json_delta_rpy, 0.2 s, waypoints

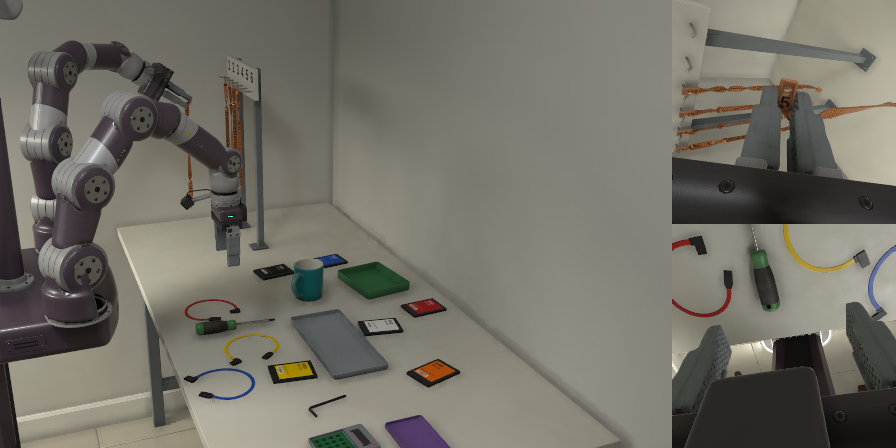R 413 -26 221, 0 0 -100, 0 -100 0, 94. L 430 455 491, 80 10 -59, -56 -21 -80, 12. Base. Camera -11 -1696 923, 36 87 -34, 92 -38 1

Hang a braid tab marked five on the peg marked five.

{"right": {"position": {"x": 0.4, "y": -0.7, "z": -0.2}, "rotation": {"roll": 0.0, "pitch": -0.1, "yaw": 0.0}}, "left": {"position": {"x": -0.3, "y": 0.2, "z": 0.1}, "rotation": {"roll": 0.3, "pitch": 0.0, "yaw": -0.1}, "grip": 0.00}, "base": {"forward": -0.2, "left": 0.1, "turn_left": 0.0}}
